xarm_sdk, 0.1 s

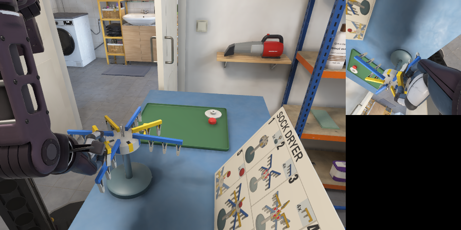R 132 -448 245, 74 67 -7, -9 0 -100, 4, tips 16 26 91, 16 46 92, 5 38 55, -8 36 48, -18 34 44. Base. Camera 21 -865 556, 50 70 -52, 81 -59 -1
arm.set_servo_cartesian([131.7, -448.2, 245.1, -93.9, 3.5, -47.9])
arm.set_gripper_position(38)
arm.move_thumb(15.9, 25.8, 90.6)
arm.move_index(15.8, 46.2, 92.1)
arm.move_middle(5.3, 37.7, 54.7)
arm.move_ring(-8.2, 35.6, 48.3)
arm.move_little(-17.8, 34.3, 43.7)
base.move(0.0, 0.0, 0.0)

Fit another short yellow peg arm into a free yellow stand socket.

arm.set_servo_cartesian([142.3, -447.4, 244.6, -94.0, 1.7, -47.4])
arm.set_gripper_position(0)
arm.move_thumb(14.9, 28.8, 89.6)
arm.move_index(16.6, 41.4, 89.4)
arm.move_middle(5.3, 37.8, 54.9)
arm.move_ring(-8.4, 35.3, 47.8)
arm.move_little(-18.0, 34.5, 43.1)
base.move(0.1, 0.1, 0.0)
